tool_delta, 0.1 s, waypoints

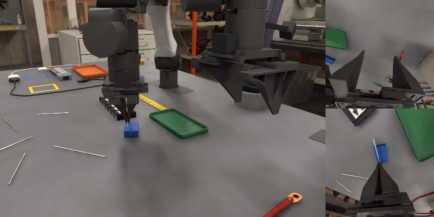R -77 214 538, 0 100 -4, 100 1 8, 1. L 157 147 438, -1 100 -4, 52 -2 -85, 75. Camera 256, 0 34 94, 100 1 0

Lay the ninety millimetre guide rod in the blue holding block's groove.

R502501504500500501499 L500499500501499500500
